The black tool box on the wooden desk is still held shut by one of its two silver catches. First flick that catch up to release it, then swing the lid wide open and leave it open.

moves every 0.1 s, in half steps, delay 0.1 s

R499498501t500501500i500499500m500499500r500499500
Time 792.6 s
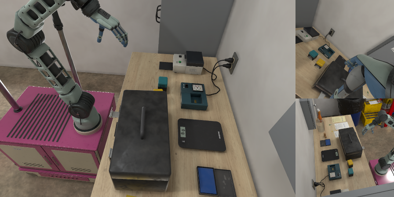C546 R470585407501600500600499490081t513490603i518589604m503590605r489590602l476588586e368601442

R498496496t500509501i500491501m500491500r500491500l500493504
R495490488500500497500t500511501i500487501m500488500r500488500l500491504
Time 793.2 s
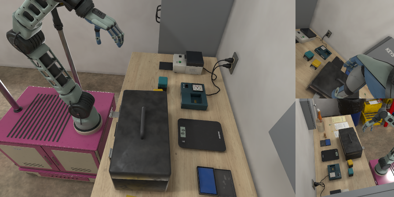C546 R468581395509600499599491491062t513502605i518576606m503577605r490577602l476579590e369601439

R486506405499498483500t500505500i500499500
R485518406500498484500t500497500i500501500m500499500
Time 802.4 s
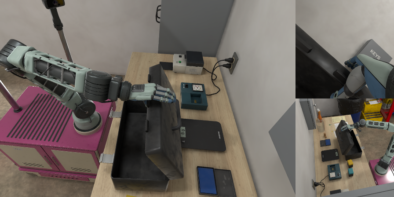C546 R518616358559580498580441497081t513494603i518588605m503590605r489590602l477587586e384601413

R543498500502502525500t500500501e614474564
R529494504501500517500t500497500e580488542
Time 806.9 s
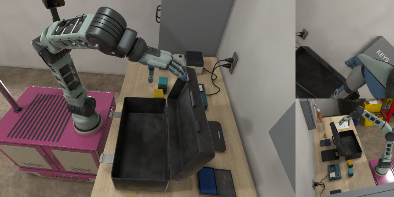C546 R517588358532595498595468496081t513490603i518589604m503590605r489590602l477587586e406598418

hold
hold
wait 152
done
